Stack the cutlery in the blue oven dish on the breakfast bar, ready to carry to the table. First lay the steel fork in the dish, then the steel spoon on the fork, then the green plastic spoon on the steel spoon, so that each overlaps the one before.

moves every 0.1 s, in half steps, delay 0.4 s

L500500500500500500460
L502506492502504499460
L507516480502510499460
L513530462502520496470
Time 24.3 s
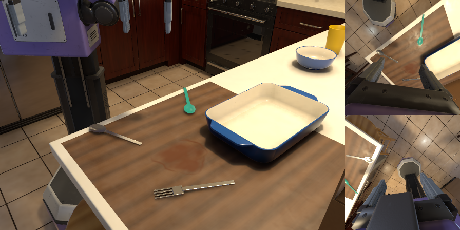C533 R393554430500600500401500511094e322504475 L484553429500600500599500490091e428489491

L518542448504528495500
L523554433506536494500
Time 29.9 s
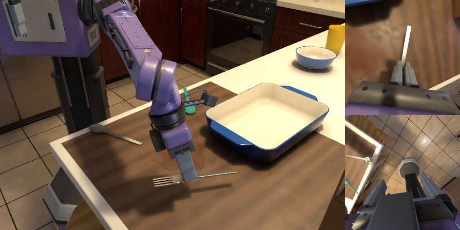C533 R393554430500600500401500511094e322504475 L508608358528595488519483403010e462547443

L530426538502486499500e490436515
L552430564502476499500
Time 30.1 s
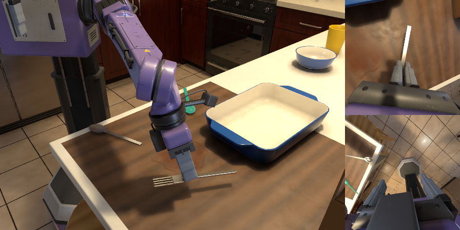C533 R393554430500600500401500511094e322504475 L509607359528595488519482403010e462546443

L567438586502468499500
L582456603500462500500
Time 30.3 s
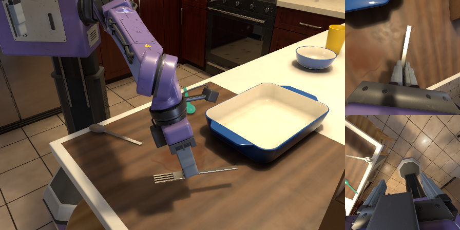C533 R393554430500600500401500511094e322504475 L510601360528595489521482404010e462543444

L586470609500460500500
L590482612500460500500
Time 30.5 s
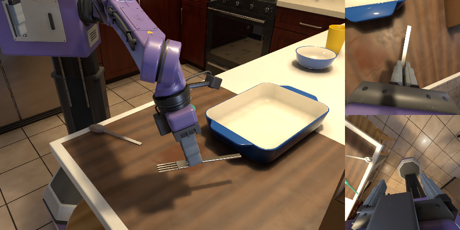C533 R393554430500600500401500511094e322504475 L514595365530595491527483405010e461536445

L590490612502458499500
L591498614502458499500
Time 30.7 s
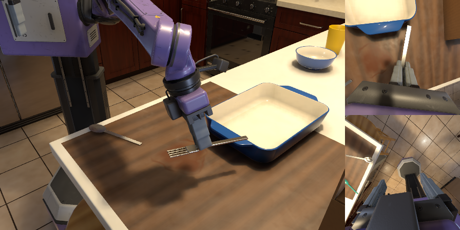C533 R393554430500600500401500511094e322504475 L521592374530595494538482409010e461529448

L591506614502458499500
L588518613500460500500
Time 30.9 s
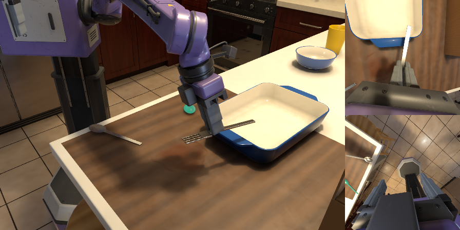C533 R393554430500600500401500511094e322504475 L527591381531595496545482413010e463523451

L586530609500460500500e534500515
L577552598500464500500
